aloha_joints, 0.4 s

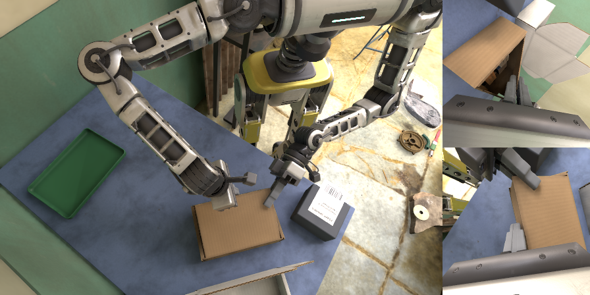R joints 46 78 -68 114 97 -61 -64, 341 -275 116, -1 42 -91, 100 1 -1, 0. L joints 22 4 -73 95 -23 -37 155, 386 -192 114, 65 -69 -32, 42 -3 91, 4. Torso joints 466. Base. Camera 525 -373 802, -42 12 -90, 21 98 3
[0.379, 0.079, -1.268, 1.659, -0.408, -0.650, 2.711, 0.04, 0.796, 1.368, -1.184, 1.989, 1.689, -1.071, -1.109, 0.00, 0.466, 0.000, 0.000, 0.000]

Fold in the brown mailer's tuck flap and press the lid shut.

[0.220, 0.053, -1.196, 1.535, -0.891, -0.416, 2.864, 0.00, 0.748, 1.379, -1.210, 1.998, 1.656, -1.000, -1.118, 0.00, 0.465, 0.000, 0.000, 0.000]
